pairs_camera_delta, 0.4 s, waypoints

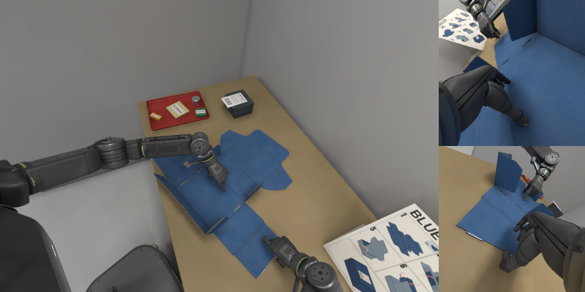R 174 354 655, -8 51 86, -56 -73 38, 30, tips 13 10 92, 13 68 92, 5 36 62, -8 34 55, -18 33 50. L -10 155 800, -1 58 81, -73 -56 39, 55, tips 10 7 104, 10 -83 105, 5 -38 53, -9 -35 48, -18 -35 43. Base. Camera 1571, 2 -58 -81

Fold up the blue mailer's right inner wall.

R: position x=+1 y=+7 z=+10 rotation rx=-0.2 ry=+0.1 rz=+0.0 grip=+2 thumb thumb_x=+0 thumb_y=+0 thumb_z=-1 index index_x=+0 index_y=+2 index_z=+0 middle middle_x=+0 middle_y=+0 middle_z=+0 ring ring_x=+0 ring_y=+0 ring_z=+0 little little_x=+1 little_y=+0 little_z=+0 | L: position x=-2 y=+7 z=+10 rotation rx=+0.0 ry=-0.6 rz=+0.5 grip=-15 thumb thumb_x=+2 thumb_y=-13 thumb_z=+3 index index_x=+2 index_y=+10 index_z=+3 middle middle_x=+0 middle_y=+0 middle_z=+0 ring ring_x=+0 ring_y=+0 ring_z=+0 little little_x=+1 little_y=+1 little_z=+1 | base forward=+0 left=+0 turn_left=+0.0
